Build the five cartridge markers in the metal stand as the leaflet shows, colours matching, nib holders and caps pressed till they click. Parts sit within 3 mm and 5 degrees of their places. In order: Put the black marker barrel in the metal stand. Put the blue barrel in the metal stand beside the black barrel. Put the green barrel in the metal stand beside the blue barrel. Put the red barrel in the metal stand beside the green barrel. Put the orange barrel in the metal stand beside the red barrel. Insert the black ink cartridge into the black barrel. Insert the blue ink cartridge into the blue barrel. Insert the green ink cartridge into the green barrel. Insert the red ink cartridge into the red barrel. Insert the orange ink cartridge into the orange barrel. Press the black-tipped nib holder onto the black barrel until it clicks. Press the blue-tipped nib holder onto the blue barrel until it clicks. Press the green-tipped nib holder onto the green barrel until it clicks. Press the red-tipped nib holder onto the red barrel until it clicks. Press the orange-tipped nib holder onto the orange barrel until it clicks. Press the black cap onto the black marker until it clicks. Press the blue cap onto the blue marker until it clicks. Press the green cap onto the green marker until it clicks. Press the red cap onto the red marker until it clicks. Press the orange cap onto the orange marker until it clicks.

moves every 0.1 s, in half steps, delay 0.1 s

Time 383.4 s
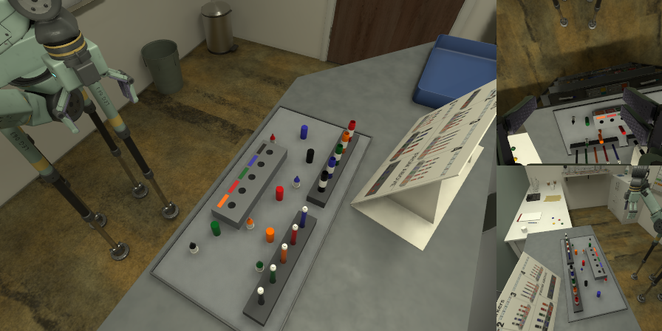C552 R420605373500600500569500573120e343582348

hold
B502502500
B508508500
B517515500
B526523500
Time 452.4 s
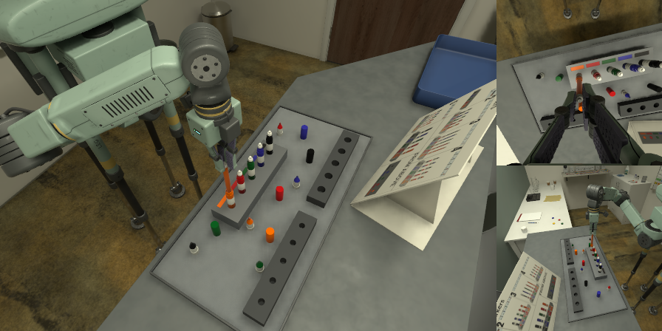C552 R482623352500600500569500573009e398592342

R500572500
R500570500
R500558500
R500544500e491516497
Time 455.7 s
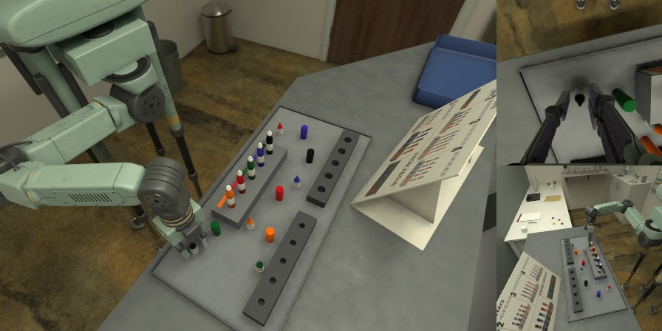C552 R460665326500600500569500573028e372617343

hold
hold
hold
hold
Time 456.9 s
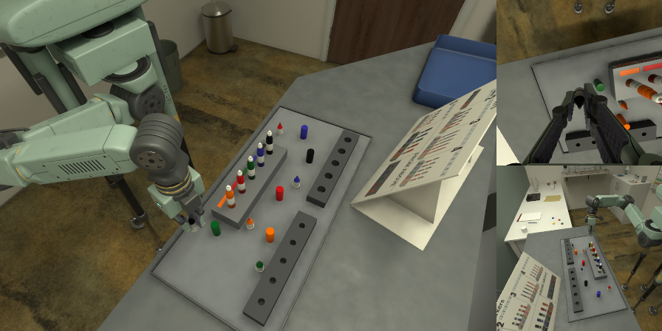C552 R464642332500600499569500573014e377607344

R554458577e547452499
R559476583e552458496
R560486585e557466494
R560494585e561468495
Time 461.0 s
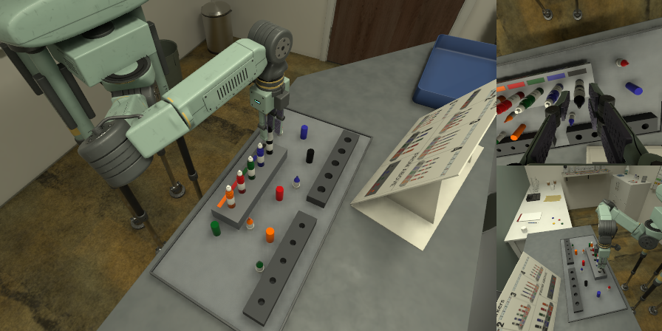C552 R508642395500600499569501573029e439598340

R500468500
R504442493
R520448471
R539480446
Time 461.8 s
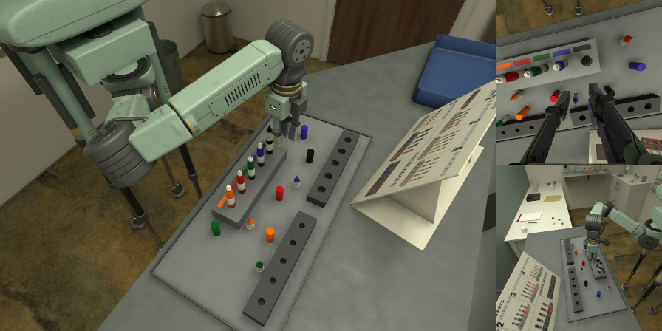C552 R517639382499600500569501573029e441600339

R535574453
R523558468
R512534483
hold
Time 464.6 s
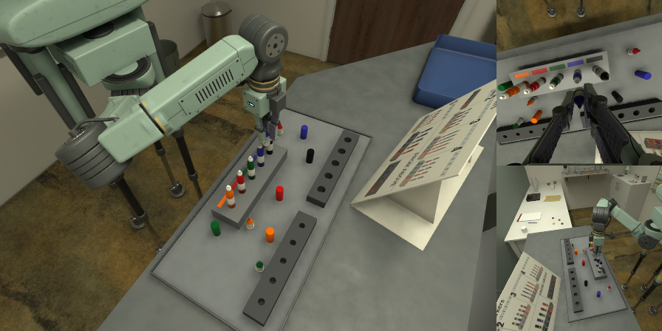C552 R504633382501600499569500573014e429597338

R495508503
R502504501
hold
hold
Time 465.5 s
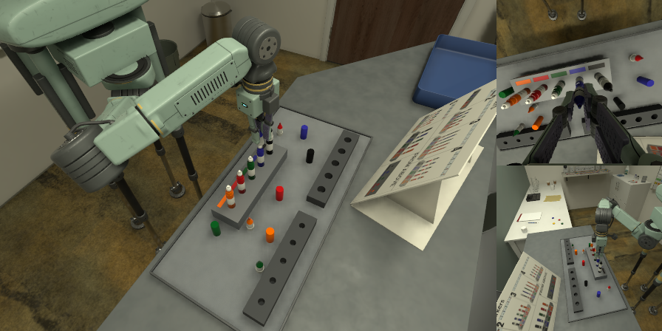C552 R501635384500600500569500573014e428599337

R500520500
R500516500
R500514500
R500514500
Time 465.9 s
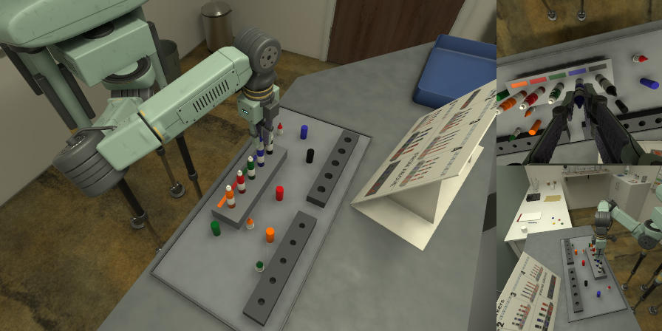C552 R501639384499600501569500573014e428601336

R500510500
hold
hold
R500520500
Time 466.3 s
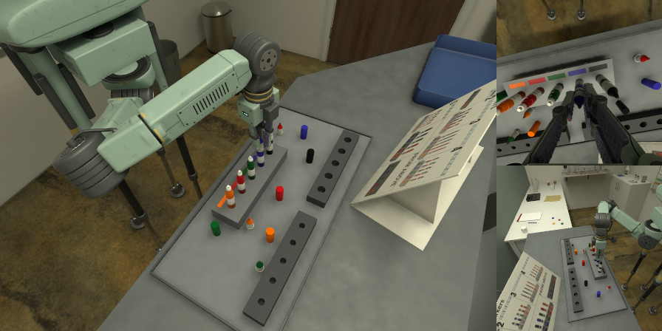C552 R501641384500600501569500573014e428602336

R500530500
R500528500
hold
R500510500
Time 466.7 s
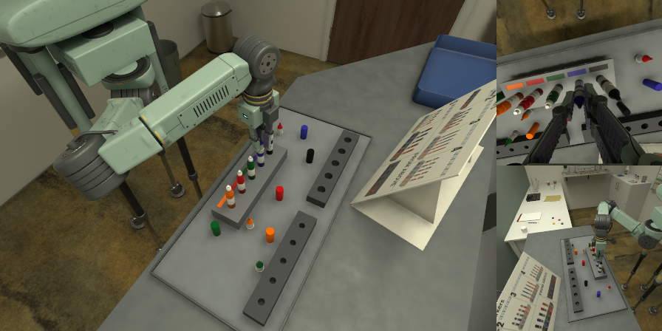C552 R501642384500600501569499573014e428603336

R500500500499500502515
R500498500
R498496499
hold
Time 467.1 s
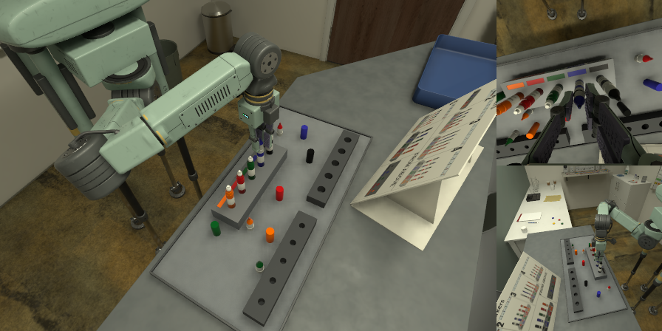C552 R501642384499600500569500573022e428602336

hold
hold
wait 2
R501470498
R501438490e496470511
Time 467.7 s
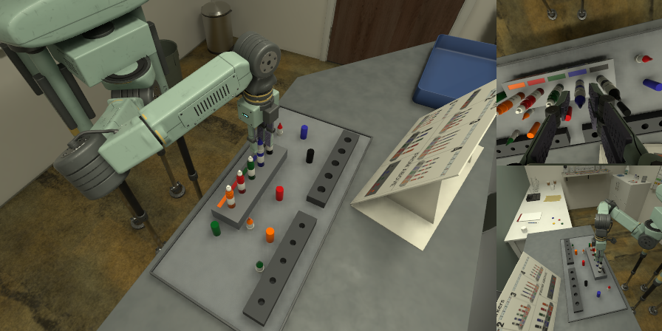C552 R501642384499600500569500573029e428602336

R499432464e485474508
R498446432e475492500
R496480406e467516491
R496516399e456514492
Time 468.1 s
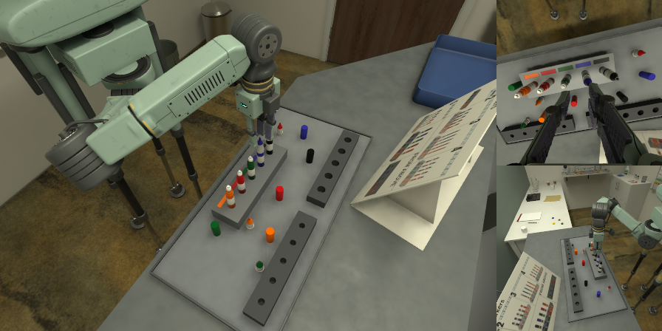C552 R501629376500600501569500573029e425598337

R496538393e451508494
R496544398498500499500e460516493
R496546398
R497548396e472518495
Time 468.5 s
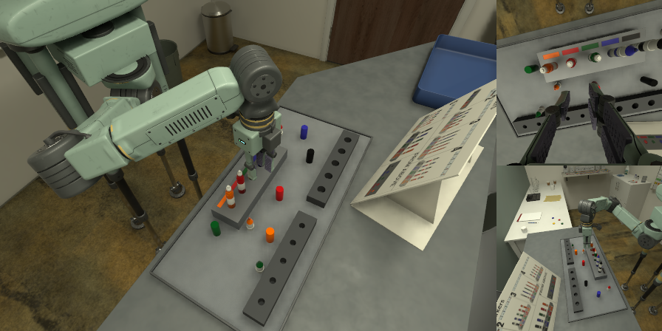C552 R500635355499600501569500573029e417601336

R496546398e477502501
R496544399e482510498
R496548398
R496552399
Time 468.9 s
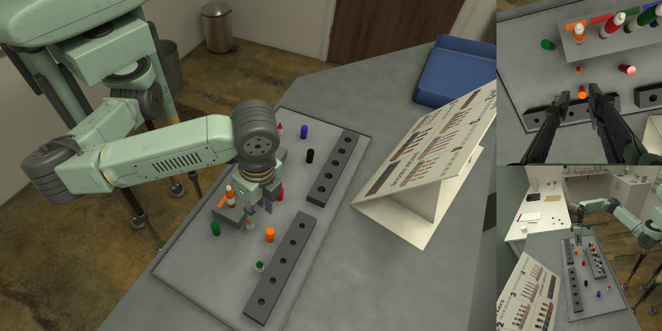C552 R499644333500600501569500573029e412605335

R498548419
R499542441496500499500
R500526468
hold
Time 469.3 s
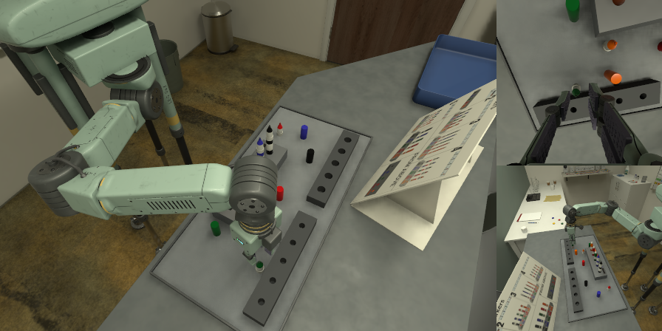C552 R499654315500600501569500573029e412611333

hold
hold
R502516501
R502532501
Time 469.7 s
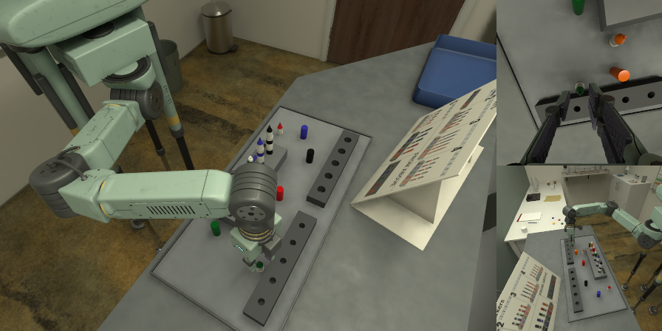C552 R499655314500600500569500573029e412611333

R502534501
R500526500500500500477
R500516500
hold
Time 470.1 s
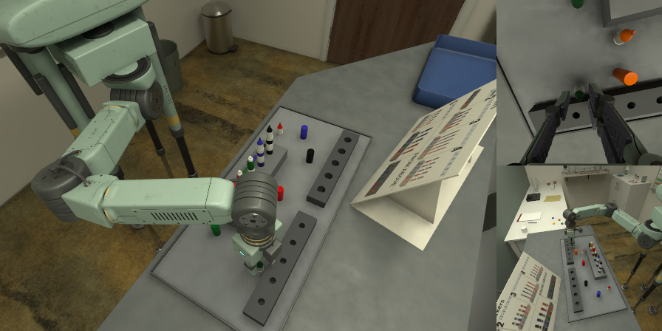C552 R499662314500600500569500573029e412614332

hold
hold
hold
hold
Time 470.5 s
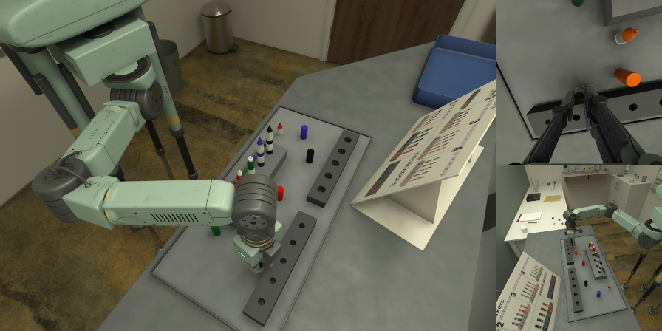C552 R499662314500600500569500573014e412615332

hold
R499478516
R498456537
R497444560
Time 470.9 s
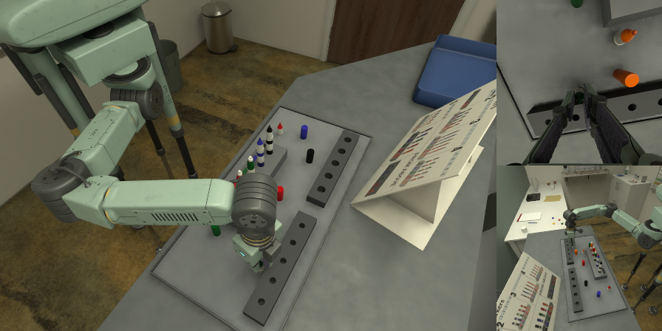C552 R499661315500600500569500573014e411614332

R495444577
R494446587
R493448590
R493450590
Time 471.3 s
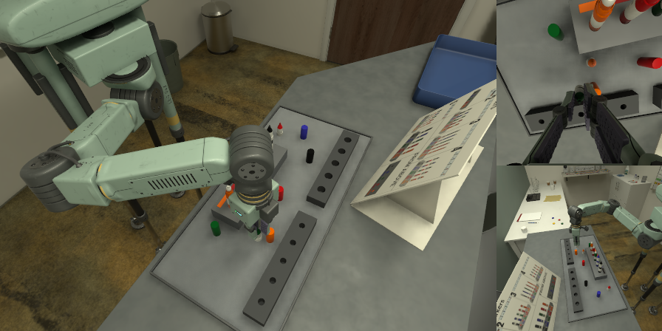C552 R498649331500600499569500573013e410607334

R494452593
R495452591
R495452591
R494454595e511458516
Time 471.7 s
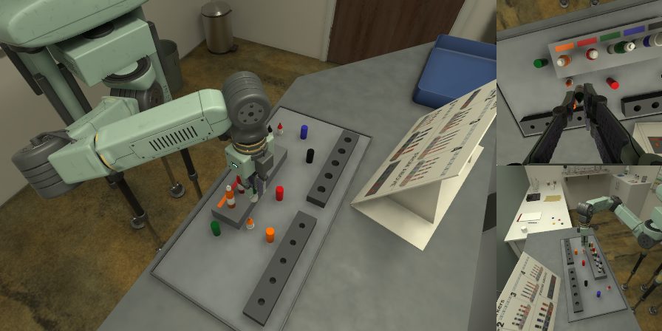C552 R496639350500600499569501573013e410600336

R494460593e513460517
R495474578e515470513
R497490560
R499502534
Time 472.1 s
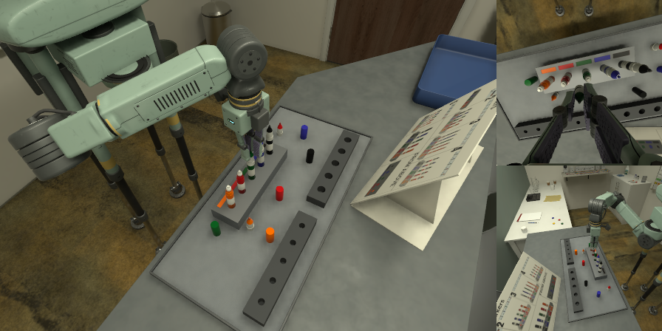C552 R495630369500600499569501573013e413592340

hold
R500504500
hold
hold
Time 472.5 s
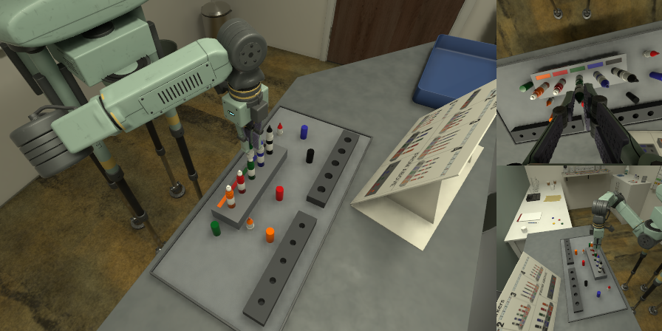C552 R495631373500600500569500573013e414591340

hold
R500506500498500499500
R499512502496500501500
R499516502
R500520500
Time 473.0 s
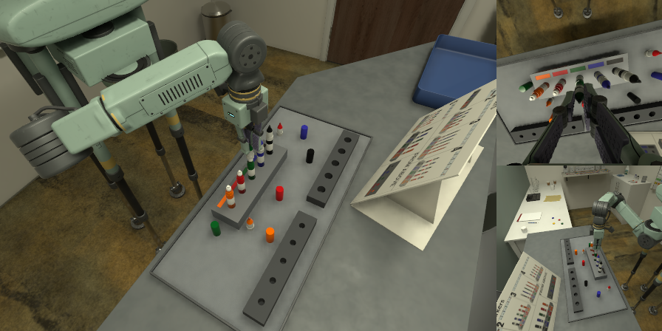C552 R495632373500600498569501573013e414591340

R500520500
R500516500
R500514500
R500514500
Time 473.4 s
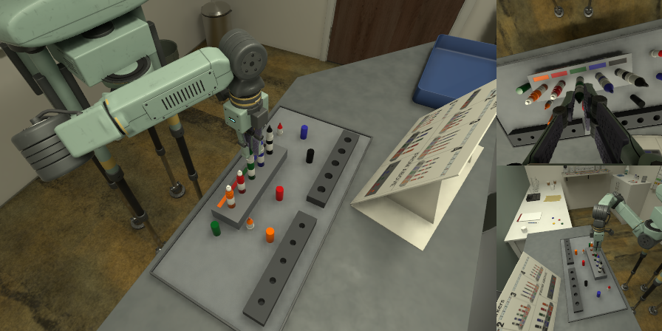C552 R495636373500600498569502573013e414593339

R500510500
hold
hold
R500520500
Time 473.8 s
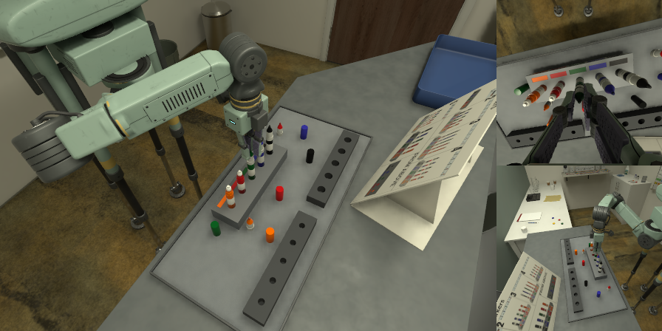C552 R495637373500600498569502573013e414593339

R500530500
R500528500
R501520498
R501510498
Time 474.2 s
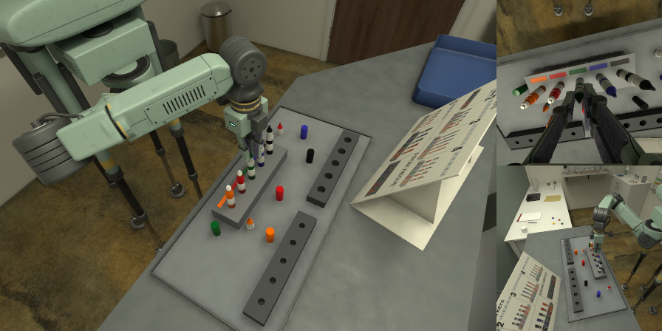C552 R495639373500600497569502573013e414594339

R501502498502500501516
R500500500
R500498500
hold
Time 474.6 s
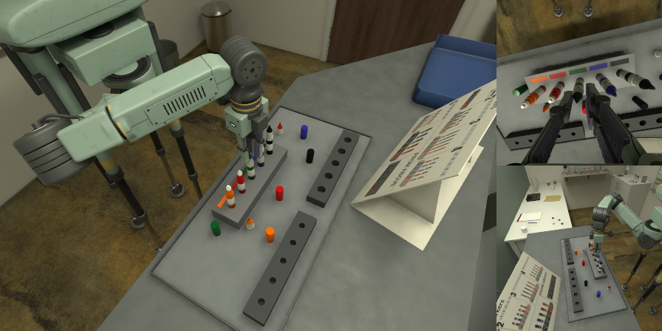C552 R495639373500600498569502573024e414594339

hold
hold
hold
R502470507
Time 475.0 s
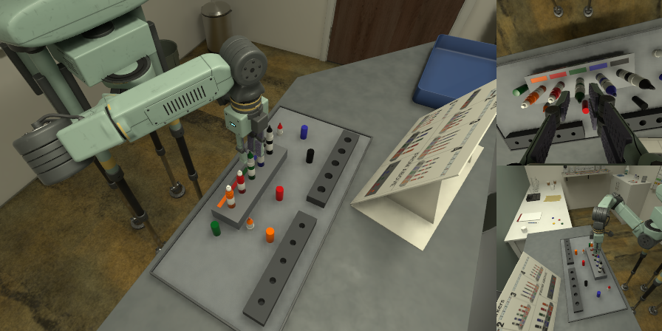C552 R495639373500600498569502573029e414594339

R509440518e513466517
R521436545e544472515
R535454573e573486510
R544486591e595500506
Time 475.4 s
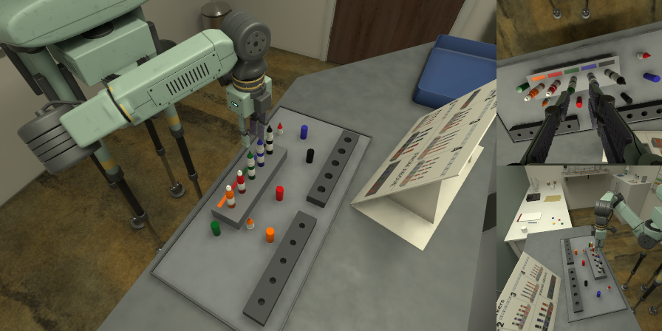C552 R498628380500600498569501573029e418590341

R544512595502500501500e599508508
R543528597e594508515
R544536595e600522517
R543544592e594522521
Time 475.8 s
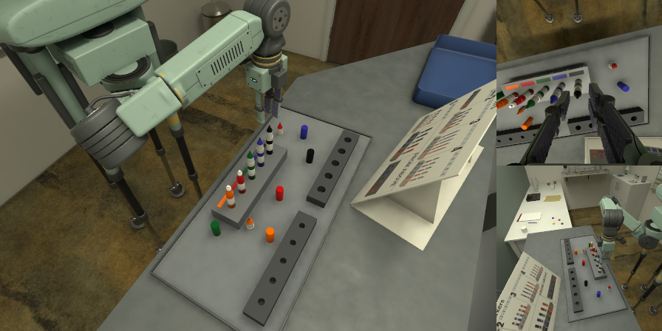C552 R507631400499600498569502573030e438590343

R542554588503500499500
R535570573e574532518
R527582558e569556508
R517582537e546554501
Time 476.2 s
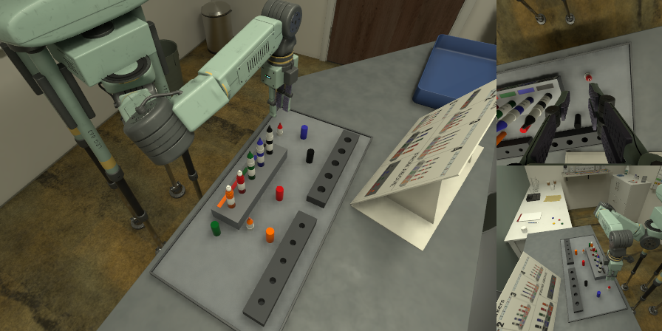C552 R515643417499600499569501573030e457595349

R506570519503500499500e520538496
R501538504
R500514500
hold
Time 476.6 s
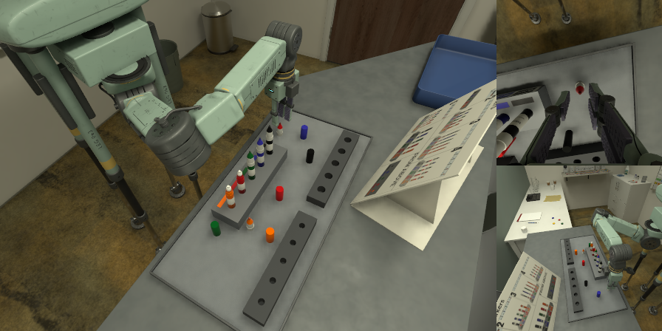C552 R517655421500600500569500572029e464603349

R500500500
R500504500
R500524500
R500542500
R500548500
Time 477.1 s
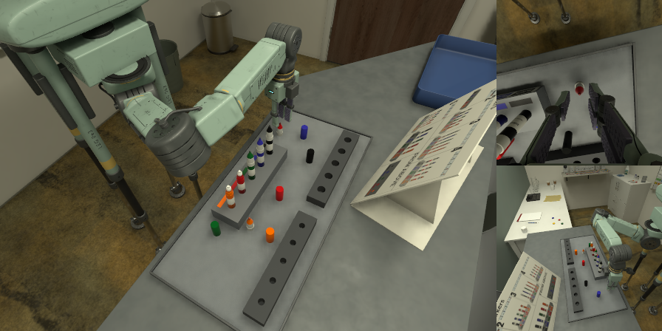C552 R517657421500600500569500572030e464604348

R501538503500500500477
R499524502
R500510500
hold
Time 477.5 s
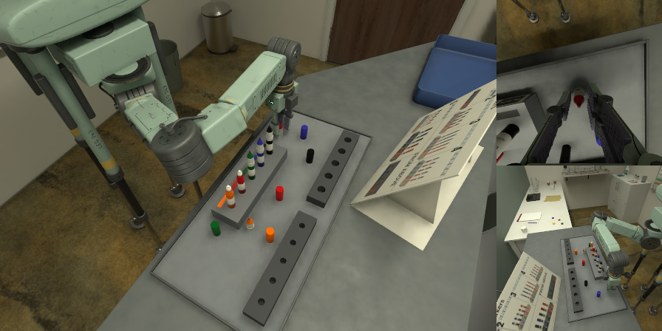C552 R517665421500600500569500573022e465608348

hold
hold
R498468499
R499436497
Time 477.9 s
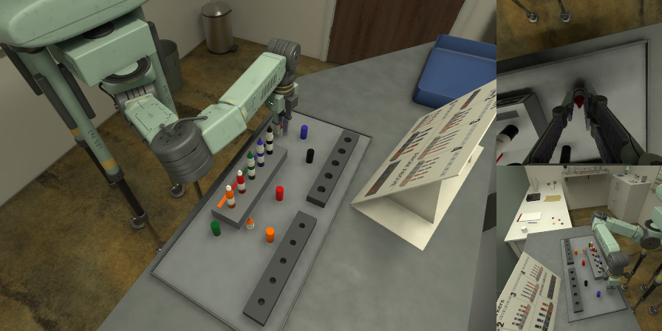C552 R517666421500600500569500572014e465608348

R496410492
R494400485
R487398475
R482404465
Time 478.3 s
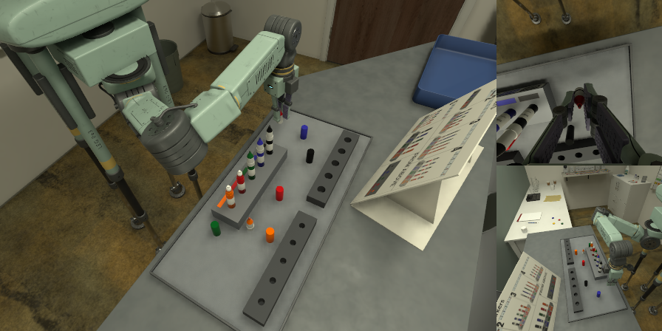C552 R516648419500600500569500572014e462601348

R474414447500500500500
R467428430
R459454415
R455476407
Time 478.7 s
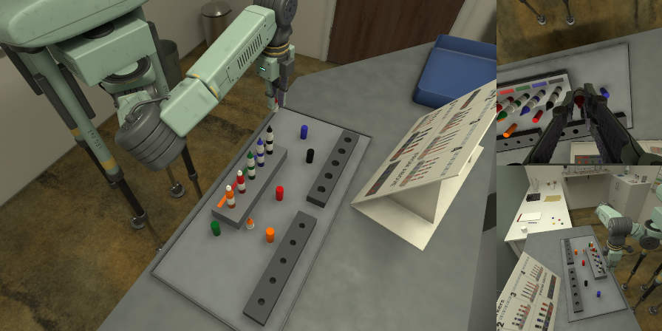C552 R511630409501600500569499573014e452596345

R453488402e408508467
R453494402e400496477
R451496401e403502482
R453500402e404498491
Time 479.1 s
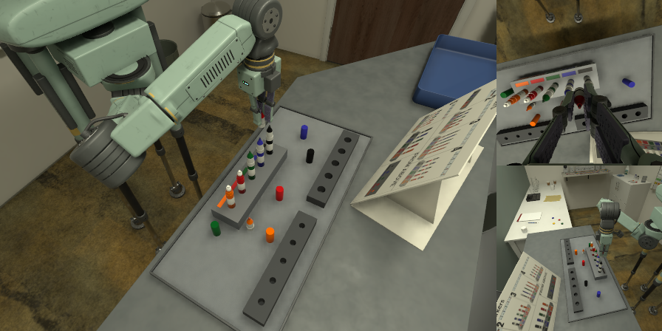C552 R501626388501600501569499573014e433598338

R455508403e407502494
R456516409e409498501
R468532432e432508501
R479542457e454518497
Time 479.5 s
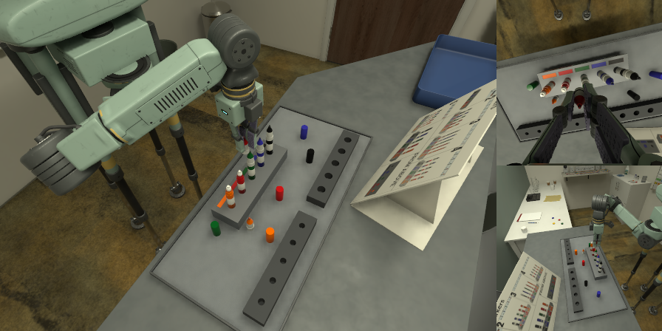C552 R491628368500600501569499573014e413599337

R492534480e482518496
R497516495e495510496
R500504500
hold
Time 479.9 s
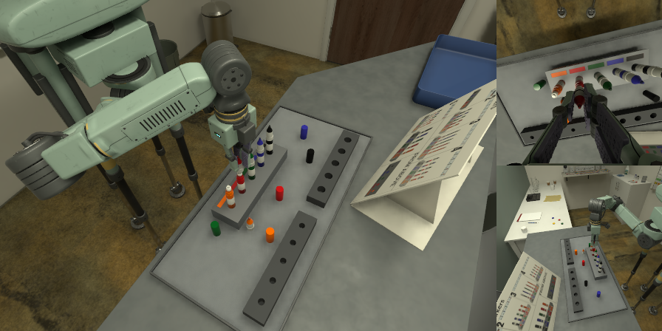C552 R488634362500600500569500573014e407602336

hold
hold
R500506500
R500512500499500502500
R500518500
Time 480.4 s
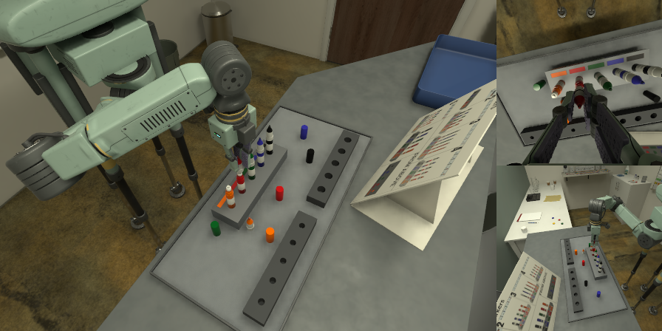C552 R488635362500600500569500573014e407602336

R500520500
R500518500
R500516500
R500516500
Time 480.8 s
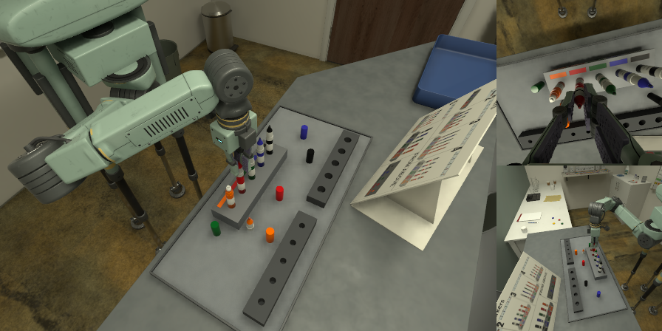C552 R488639362499600500569501573014e407604335

R500514500
R500510500
hold
hold
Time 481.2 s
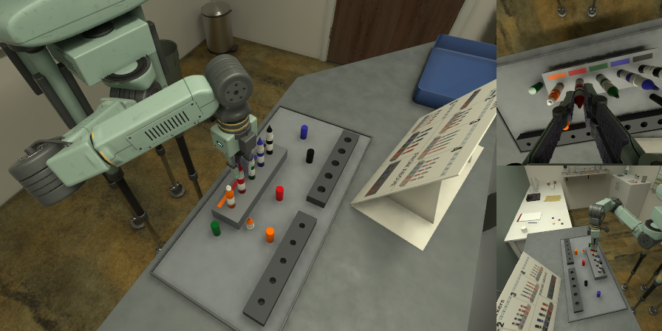C552 R489641362500600500569500573014e407605335

hold
R500518500
R500530500
R500528500
R500520500
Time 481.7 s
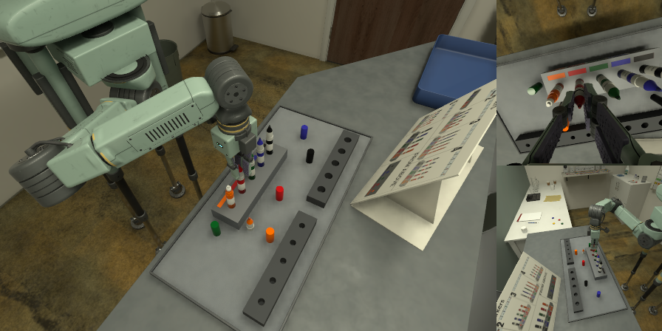C552 R488642362500600500569500573014e407606335

R500508500
R500500500500500500515
R500498500
R500496500
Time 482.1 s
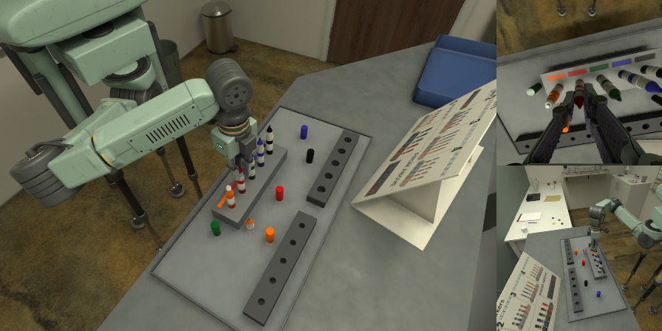C552 R488643362500600500569500572014e406606335

hold
hold
hold
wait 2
R500468500500502500500
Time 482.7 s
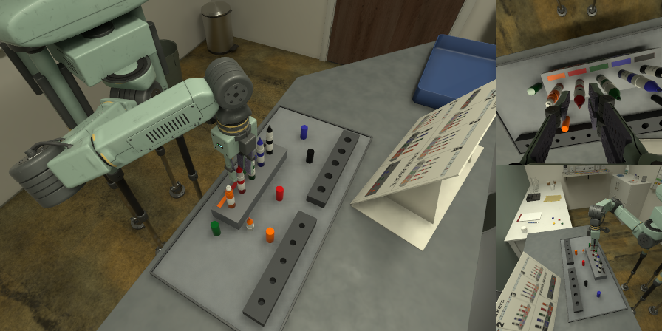C552 R488642362500600500569500572029e406606335

R502438494500504500500
R506432477500504500500
R509458454502504501500
R513512441502504501500e496502501
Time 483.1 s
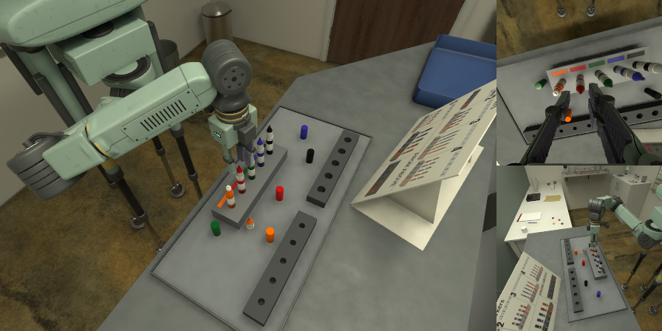C552 R489632360500600500570500571029e408601336

R514564439500504500500e483506501
R513592441498506499500e480516497
R511594447498506499500
R508584456
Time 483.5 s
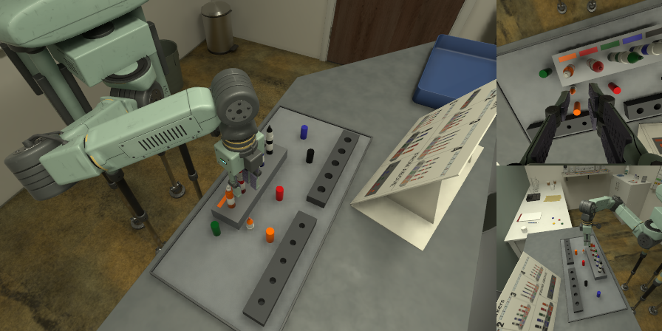C552 R492641348500600500573500568029e406603336

R506568468498504499500
R503538484
hold
R500500500501500498500
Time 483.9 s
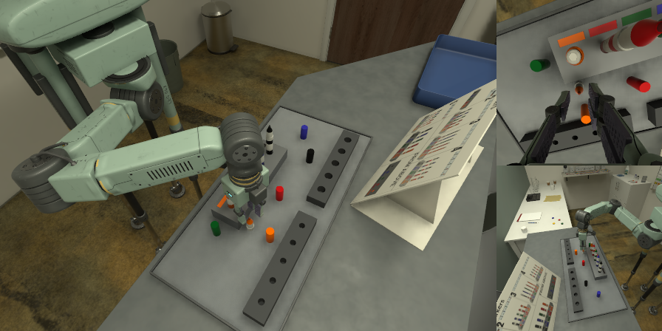C552 R494655341499600500575500566029e405609334

R500500500
R500504500
R500522500
R500542500
